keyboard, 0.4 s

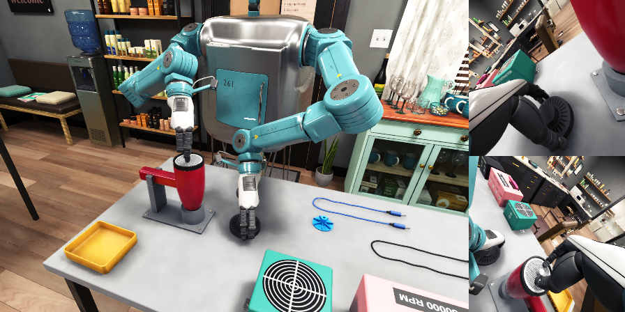R -112 299 554, 0 100 0, 7 0 -100, 12, tips 15 28 124, 15 65 126, 6 43 74. L 37 498 524, 0 100 1, -9 -1 100, 84, tips 15 2 124, 24 -97 125, 6 -97 125. Base. Camera 518, 1 48 88, 100 -1 0

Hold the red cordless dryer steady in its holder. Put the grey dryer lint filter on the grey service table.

R> f2 x1 L> a2 r19 j1 z11 thumb 0 5 0 index 0 -4 0 middle 0 -5 0
